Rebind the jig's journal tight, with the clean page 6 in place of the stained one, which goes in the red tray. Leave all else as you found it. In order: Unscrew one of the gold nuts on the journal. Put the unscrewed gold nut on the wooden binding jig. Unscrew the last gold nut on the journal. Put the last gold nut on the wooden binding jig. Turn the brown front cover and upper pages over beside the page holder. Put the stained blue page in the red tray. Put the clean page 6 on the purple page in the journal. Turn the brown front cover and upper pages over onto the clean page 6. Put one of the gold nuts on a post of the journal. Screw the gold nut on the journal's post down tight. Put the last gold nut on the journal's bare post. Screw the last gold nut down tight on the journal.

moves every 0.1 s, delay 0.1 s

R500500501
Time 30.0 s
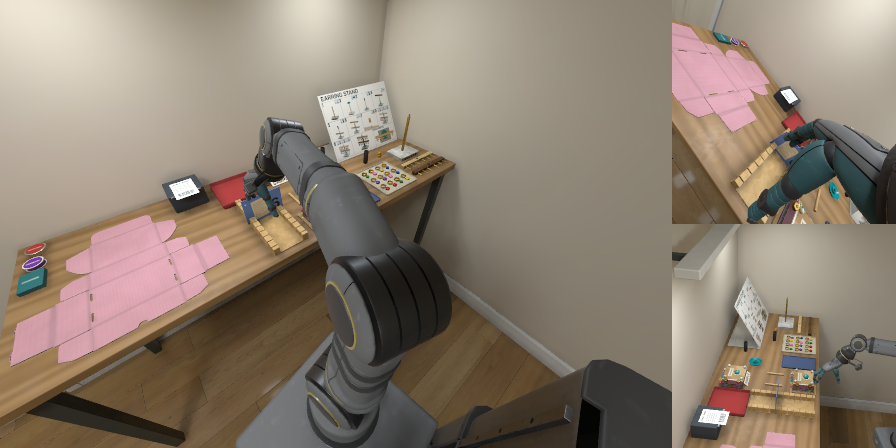C543 R455590366500600500425500566080t513490603i518589604m503590605e509547280 E451543

R500498501
R500493501e500493500
R500485500e500485500
R499477500e500477500
R499470501e500474500
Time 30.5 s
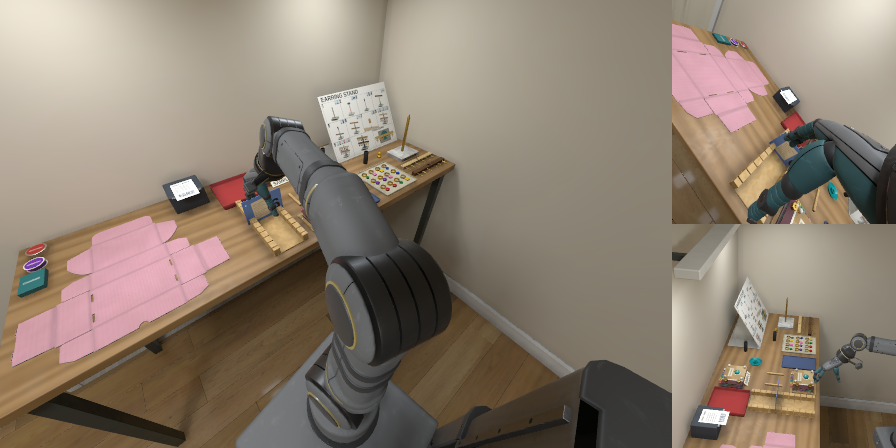C543 R455590366500600500425500566080t513490603i518589604m503590605e509547280 E451543

R499469501e499473501
R500469501e500473500
R500473500e500473500
R500474501e500473500
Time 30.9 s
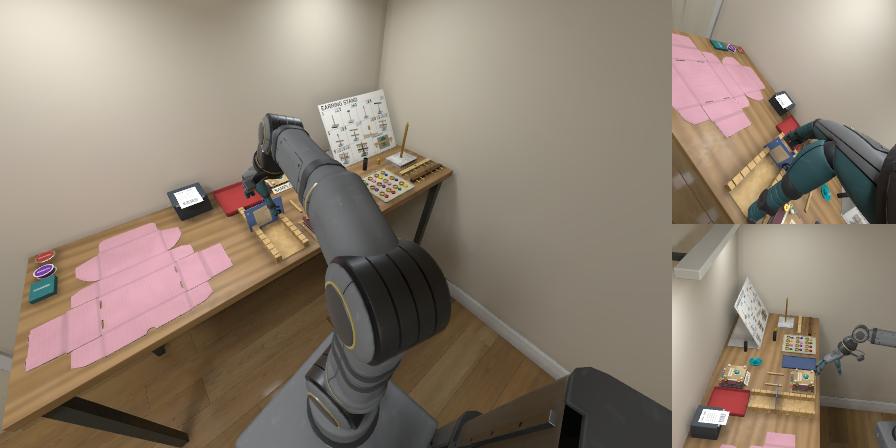C543 R455589366500600500425500566080t513490603i518589604m503590605e509547280 E451543

R500473501e500473500
R500474501e500473500
R500473500e500473500
R500474500e500473500
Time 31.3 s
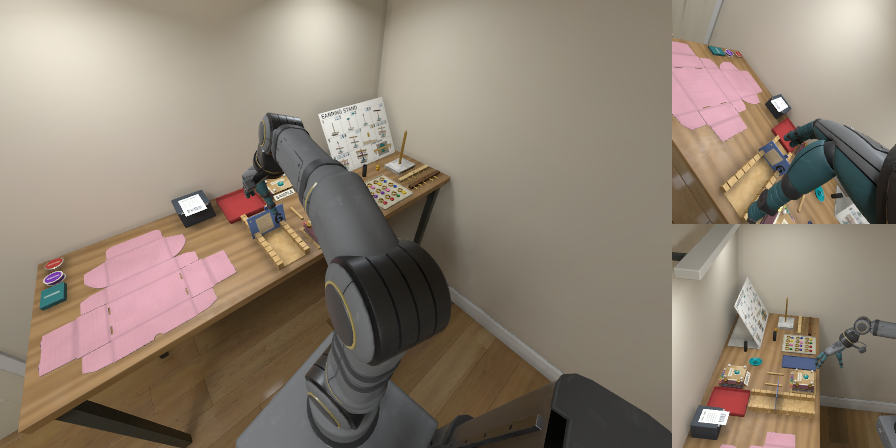C543 R455589366500600500425500566080t513490603i518589604m503590605e509546280 E451543

R500473501e500473500
R500475501e500473500
R499481501e500474500
R499489501
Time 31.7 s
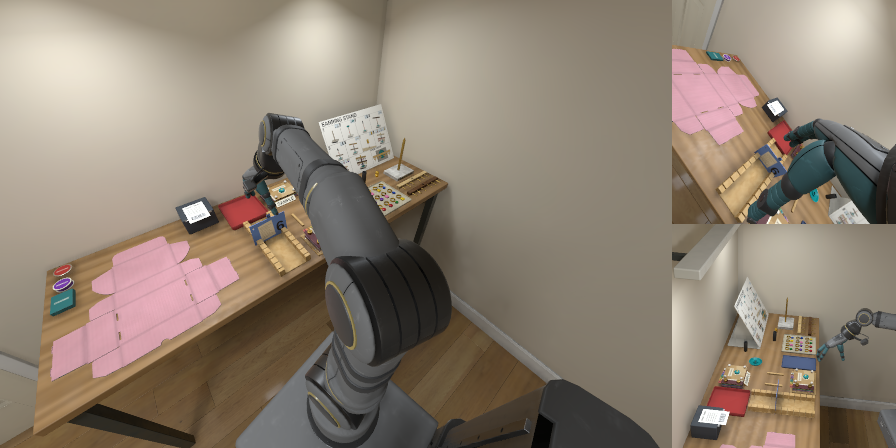C543 R455589366500600500425500566080t513490603i518589604m503590605e509547280 E451543

hold
R500499501
hold
hold
